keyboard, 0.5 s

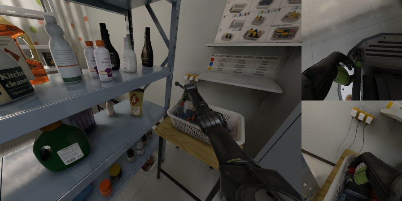R 276 423 759, -19 95 23, 63 -6 77, 12, tips 15 33 125, 24 59 124, 7 61 124, -10 43 56, -22 42 51. L -179 967 -141, 57 82 -4, 73 -52 -44, 17, tips 15 -30 124, 23 -62 125, 6 -63 125, -10 -41 66, -21 -39 60. Base. Head -29 29. Camera 1286, 0 48 88, 100 0 0

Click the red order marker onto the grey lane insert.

R> d1 f1 s1 x12 thumb 0 1 0 middle 0 1 1 L> x1
